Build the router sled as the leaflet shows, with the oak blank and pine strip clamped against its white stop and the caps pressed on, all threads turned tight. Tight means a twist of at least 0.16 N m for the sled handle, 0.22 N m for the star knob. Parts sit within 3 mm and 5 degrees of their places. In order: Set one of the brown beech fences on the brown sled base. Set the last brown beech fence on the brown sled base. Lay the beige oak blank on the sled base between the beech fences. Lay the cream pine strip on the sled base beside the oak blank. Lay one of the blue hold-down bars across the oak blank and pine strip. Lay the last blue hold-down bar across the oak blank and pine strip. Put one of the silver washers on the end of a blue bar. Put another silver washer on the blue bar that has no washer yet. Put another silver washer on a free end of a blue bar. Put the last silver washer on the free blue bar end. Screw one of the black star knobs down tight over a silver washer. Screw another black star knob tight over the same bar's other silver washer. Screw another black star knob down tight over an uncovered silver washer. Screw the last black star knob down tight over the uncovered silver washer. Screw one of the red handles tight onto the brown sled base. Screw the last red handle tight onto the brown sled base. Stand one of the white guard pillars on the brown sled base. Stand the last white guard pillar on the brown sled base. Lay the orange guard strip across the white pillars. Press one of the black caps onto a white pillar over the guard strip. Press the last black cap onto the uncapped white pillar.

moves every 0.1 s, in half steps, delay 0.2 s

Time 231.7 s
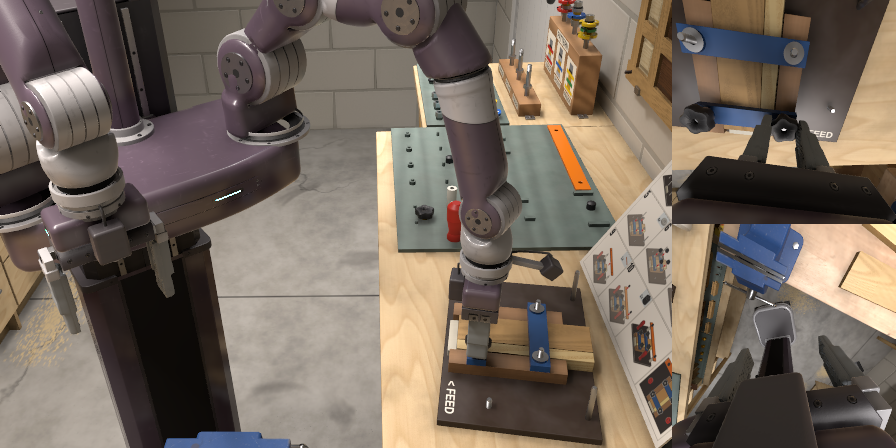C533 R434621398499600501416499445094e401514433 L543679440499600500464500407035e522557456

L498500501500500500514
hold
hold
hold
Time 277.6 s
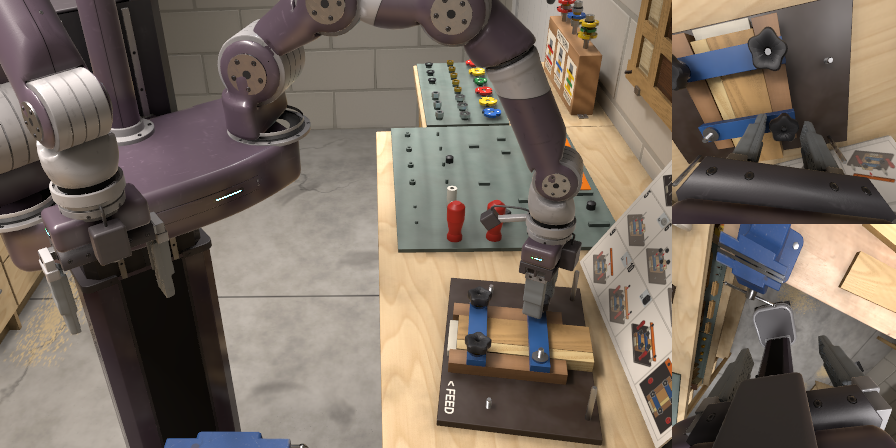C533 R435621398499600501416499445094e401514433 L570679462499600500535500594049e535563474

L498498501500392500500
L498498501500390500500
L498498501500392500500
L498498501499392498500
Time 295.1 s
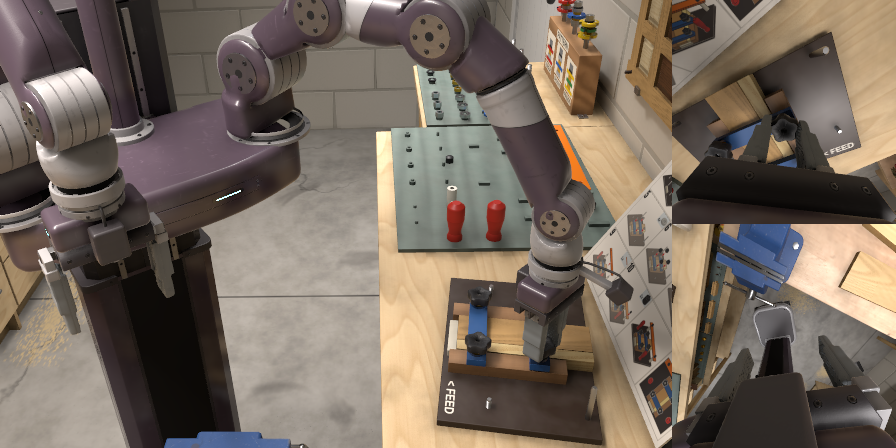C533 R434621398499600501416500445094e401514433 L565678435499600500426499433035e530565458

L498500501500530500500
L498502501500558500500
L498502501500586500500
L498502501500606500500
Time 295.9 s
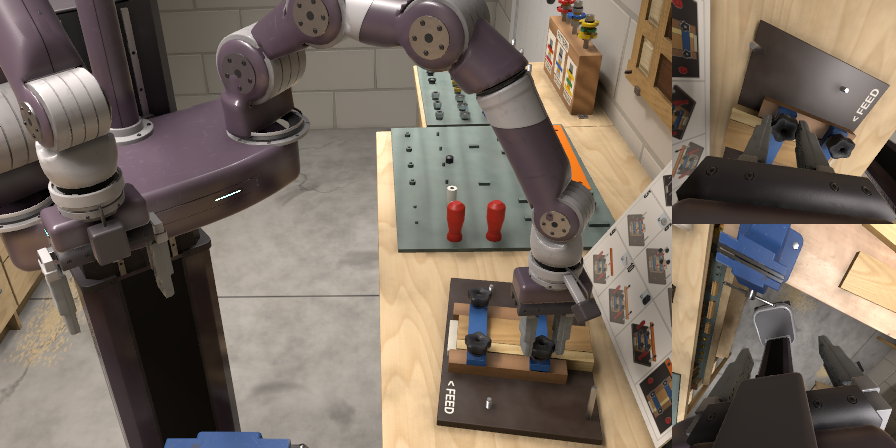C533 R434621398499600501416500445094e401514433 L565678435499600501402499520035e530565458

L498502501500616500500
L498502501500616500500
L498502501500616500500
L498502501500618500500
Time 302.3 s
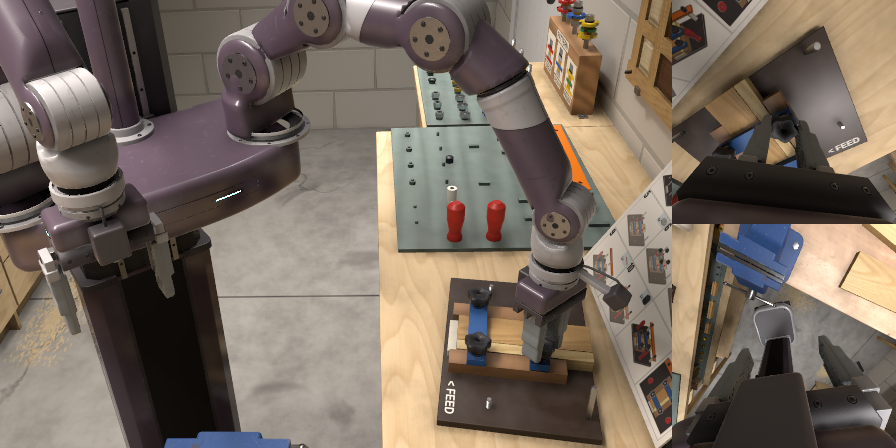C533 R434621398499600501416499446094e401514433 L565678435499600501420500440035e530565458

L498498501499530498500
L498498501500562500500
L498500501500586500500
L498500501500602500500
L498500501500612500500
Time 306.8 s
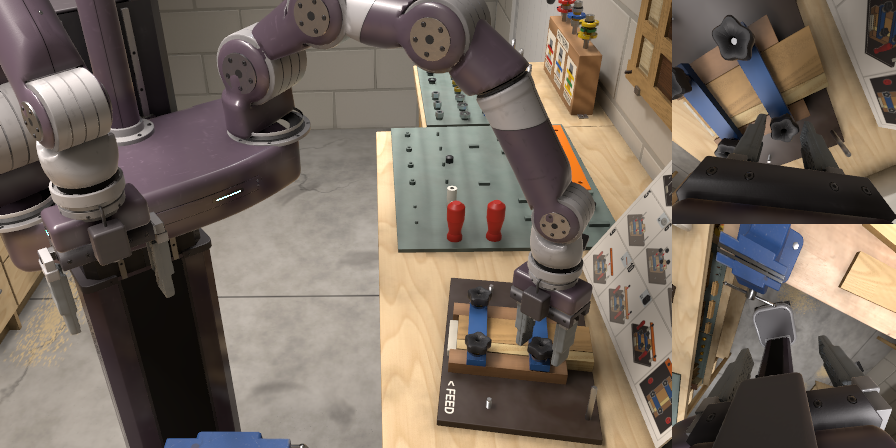C533 R434621398499600501416499445094e401514433 L565678435499600500581501441049e530565458

L496498502502388499500
L496498502502388499500
L498496501500388500500
L498496501499388498500
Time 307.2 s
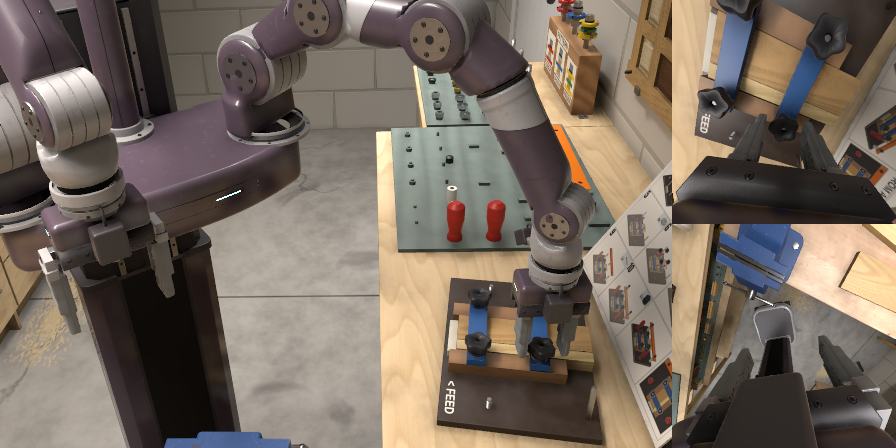C533 R434621398499600501416499445094e401514433 L565678435499600501597501523049e529565458

L498498501499386498500
L497498499500388500500
L498498501500388500500
Re502502499 L498498501500386500500e505496497
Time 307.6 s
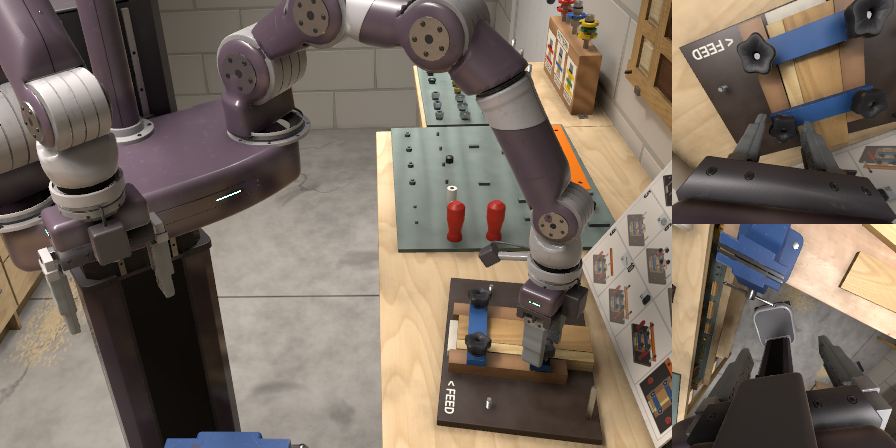C533 R434621398499600501416499445094e401514433 L565678435499600501547500588049e529565458

L498498501500386500500
L498498501499388498500
L498498501499388498500
L498496501500388500500
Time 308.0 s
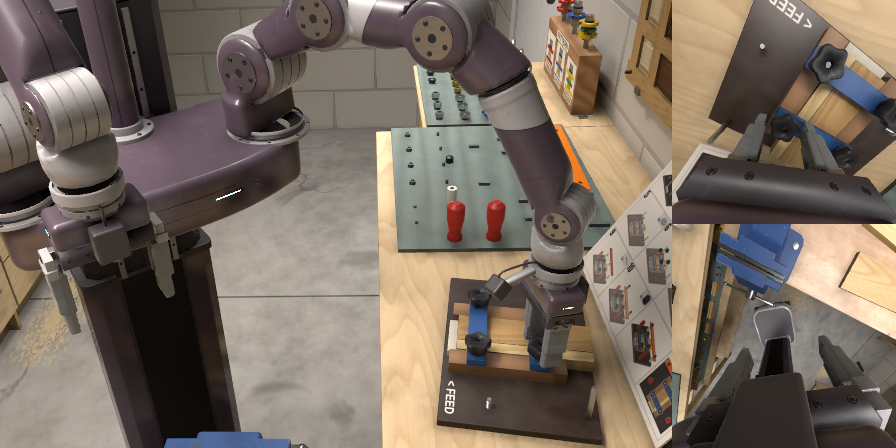C533 R435621398499600501416499445094e401514433 L565678435499600501463499593049e530565458

L497496499500388500500
L497498499499388498500
L498498501499386498500
L498498501500388500500
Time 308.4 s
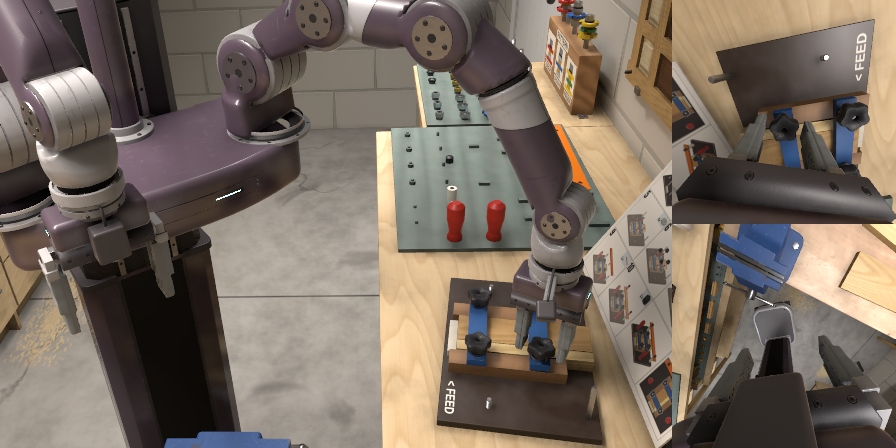C533 R435621398499600501416499445094e401514433 L565678435499600501406499534049e530565458

L498498501500390500500
L498498501500406500500
L496498502500428500500
L496498502502460499500
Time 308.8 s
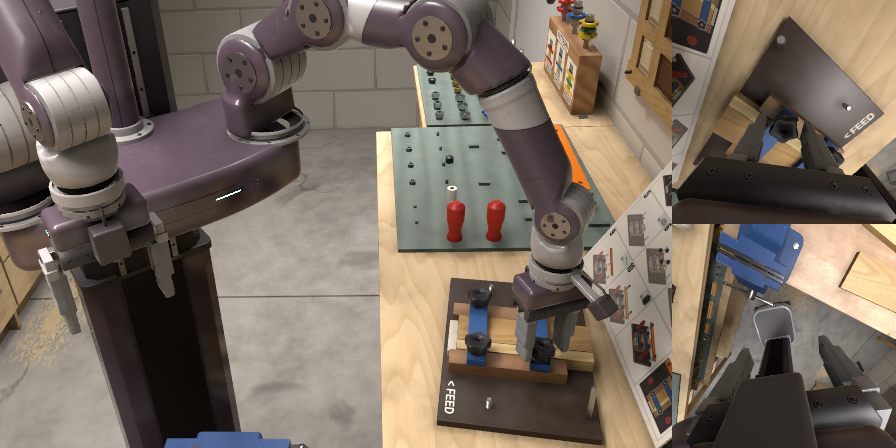C533 R434621398499600501416499445094e401514433 L565678435499600500410499456049e530565458

L498496501502486499460
L497496499499498498460
L497498499499502498460
L498498501500502500490
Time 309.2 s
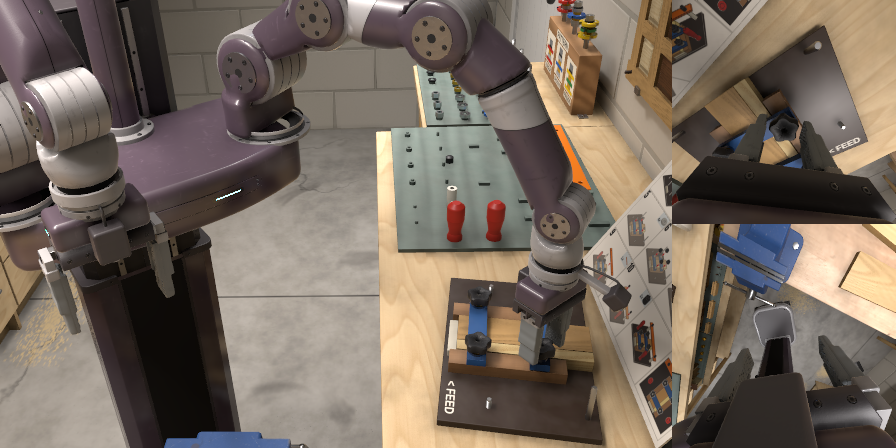C533 R434621398499600501416499445094e401514433 L565678435499600501420500440035e530565458

L498498501500500500490
L498498501500500500490
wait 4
L498500501500530500500
L498500501500560500500
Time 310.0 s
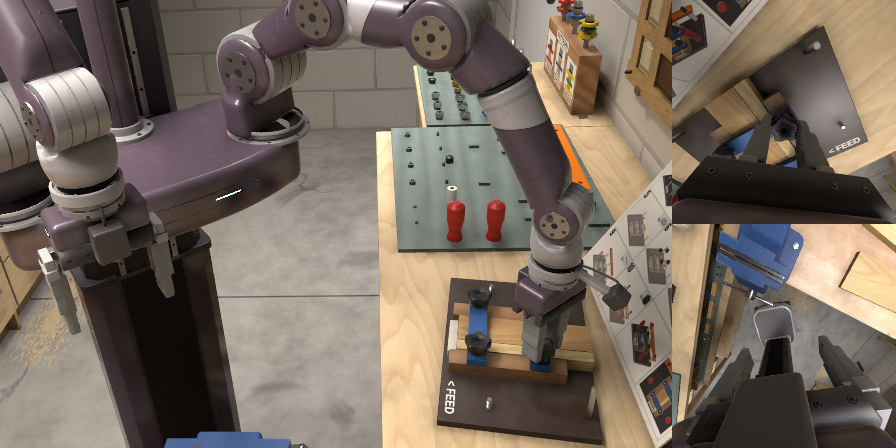C533 R434621398499600501416500446094e401514433 L565678435499600501420500441035e530565458

L498500501500586500500
L498500501500604500500
L498500501500612500500
L498500501500612500500
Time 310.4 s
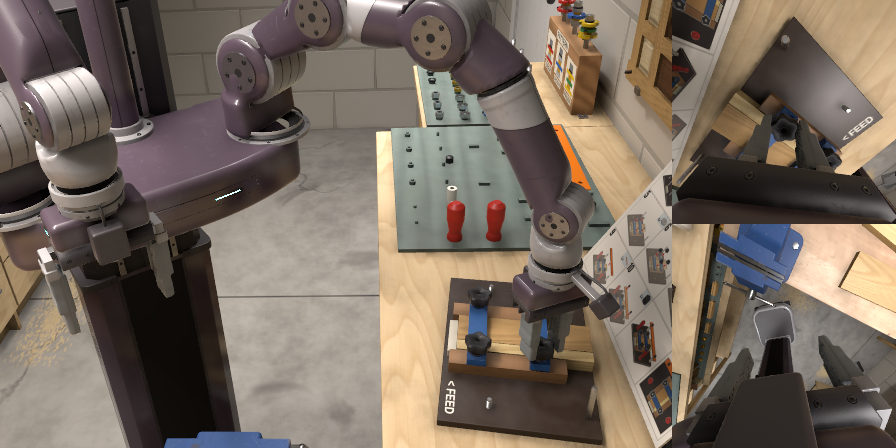C533 R434621398499600501416500445094e401514433 L565678435499600501401500487035e530565458

L498500501501612502500
L498500501501614502500
L498500501501614502500
L498500501501614502500
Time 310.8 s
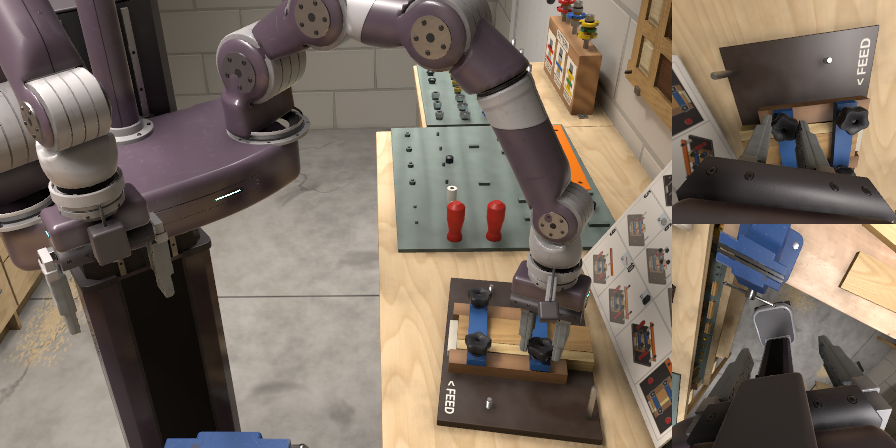C533 R434621398499600501416500445094e401514433 L565678435500600500425499566035e530565458

L498500501501612502500
L498500501501612502500
L498500501501612502500
L498500501503612501500
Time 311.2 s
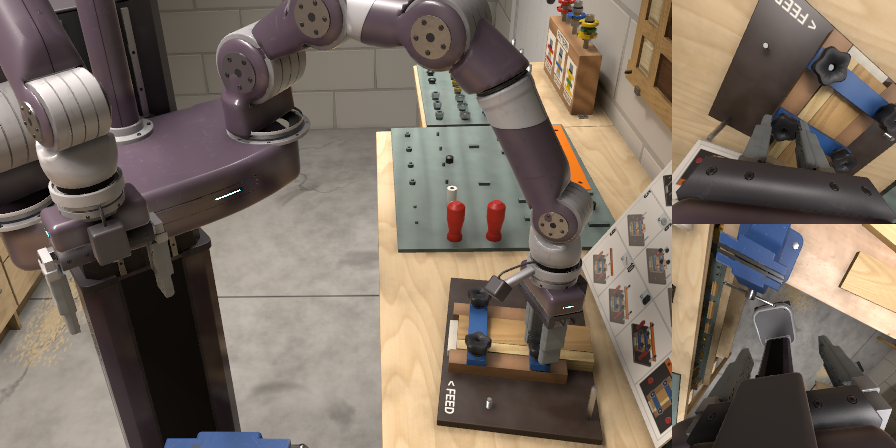C533 R434621398499600501416500445094e401514433 L565678435500600500501500600035e530565458

L498500501503612501500
L498500501503614501500
L498500501502614499500
L498500501502614499500
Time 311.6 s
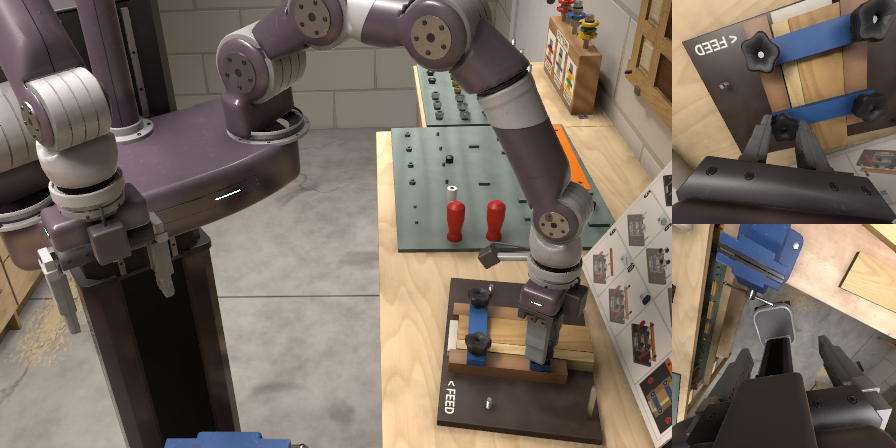C533 R434621398499600501416499445094e401514433 L565678435499600500576501565035e530565458

L498500501502612499500
L498502501502614499500
L498502501502614499500
L498502501502612499500
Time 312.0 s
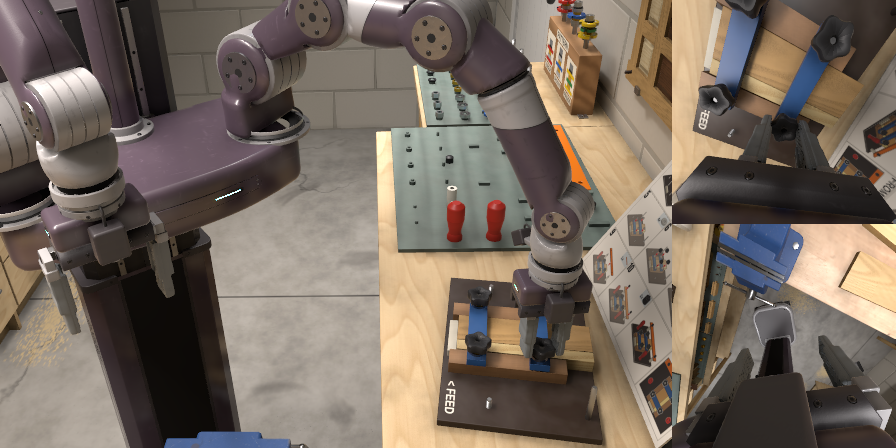C533 R434621398499600501416499445094e401514433 L565678435499600500599501485035e530565458

L498502501500612500500
L498502501500612500500
L498502501500614500500
L498502501500612500500
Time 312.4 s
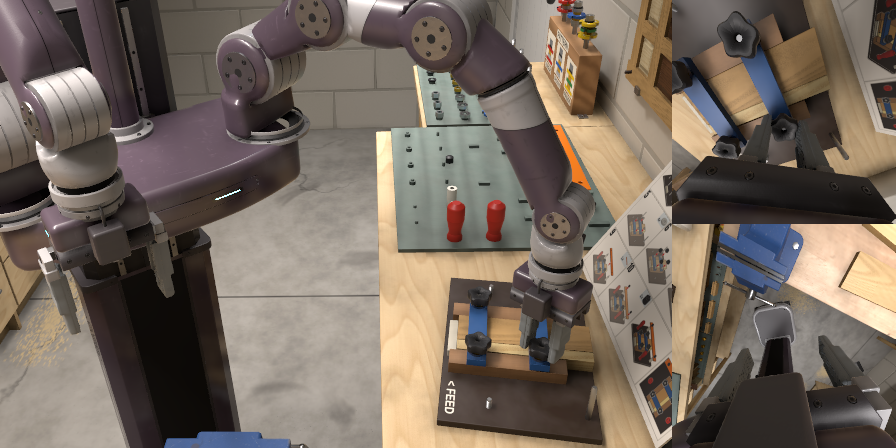C533 R434621398499600501416500445094e401514433 L565678435499600500554501416035e530565458

L498502501500596500500
L498502501500572500500
L498502501500540500500
hold
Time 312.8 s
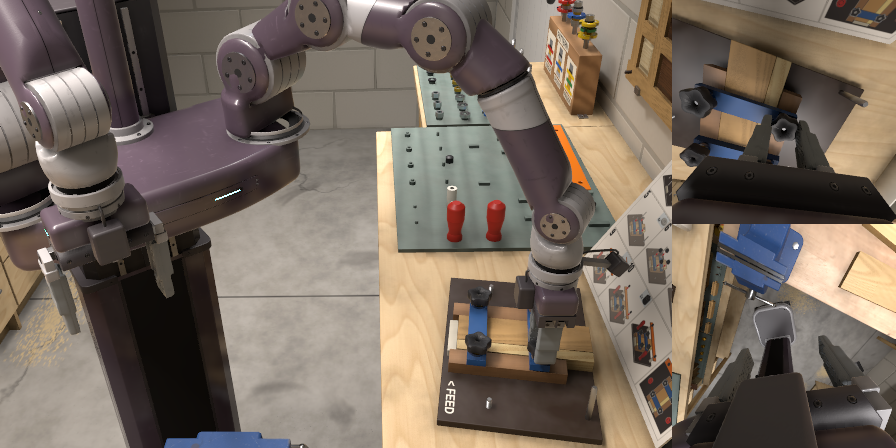C533 R434621398499600501416500446094e401514433 L565678435499600501480500402035e530565458

hold
L498500501500500500514
hold
hold
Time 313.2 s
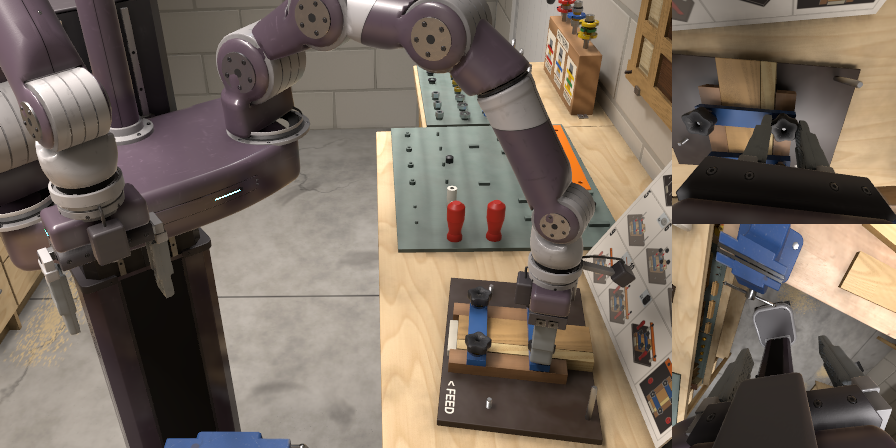C533 R434621398499600501416500445094e401514433 L565678435499600501469500405037e530565458

L496498502
L496498502500494500500
L496496502500472500500
L497496499499444498500
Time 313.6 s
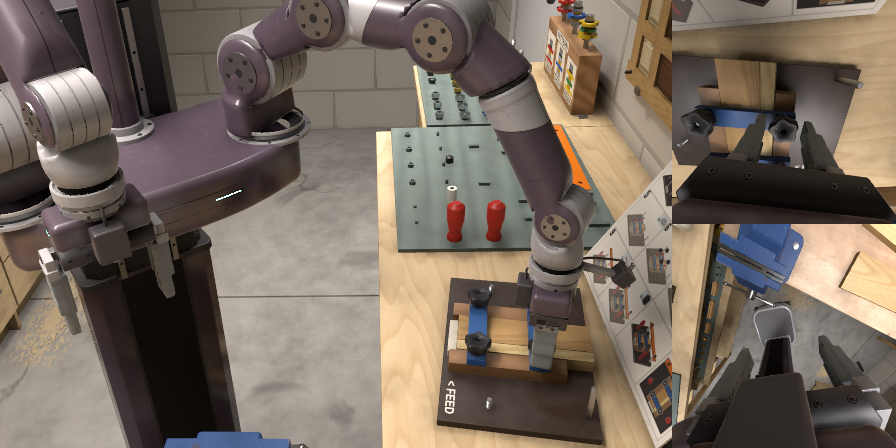C533 R435621398499600501416499446094e401514433 L565679435499600501470500405049e530566458

L497498499499414498500
L498498501500396500500
L498498501500390500500
L498498501500388500500
